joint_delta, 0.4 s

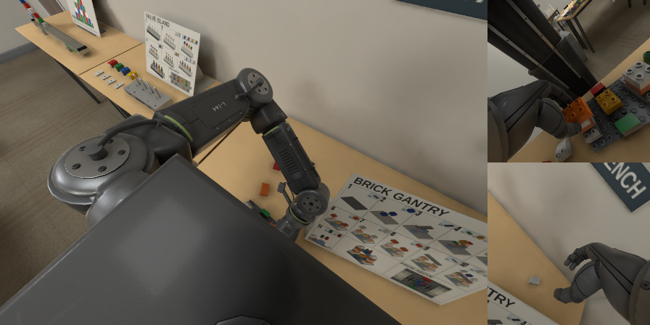R joints 101 75 -89 114 79 -68 32, 511 -311 1126, 0 0 -100, 98 18 0, 44, tips 13 11 104, 20 67 105, 6 67 105, -8 34 55, -18 33 50. L joints 78 9 -118 112 107 -61 -88, 202 -10 857, 0 1 -100, 100 -2 0, 27, tips 12 -16 105, 20 -56 106, 5 -57 105, -9 -36 47, -18 -35 42. Torso joints 769. Base. Camera 104 38 1421, 38 29 -88, 61 -79 0

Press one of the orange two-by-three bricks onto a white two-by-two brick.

R501501500501500499500501t500500500i500500500r500500500l500500499 L504503504507501498504507t500505500i500498500m500496500r500501500l500500500 B500500500
